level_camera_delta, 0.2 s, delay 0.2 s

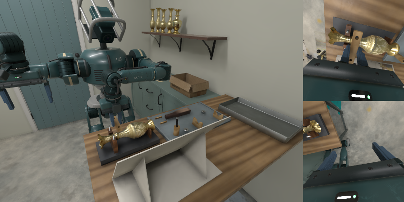R -448 262 474, 0 100 0, -88 0 -47, 110. L -152 388 527, 0 100 1, 88 0 48, 21. Base. Camera 1379, 1 46 89, 100 -2 0

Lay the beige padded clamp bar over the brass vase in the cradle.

R500500500 L476523487499500500479
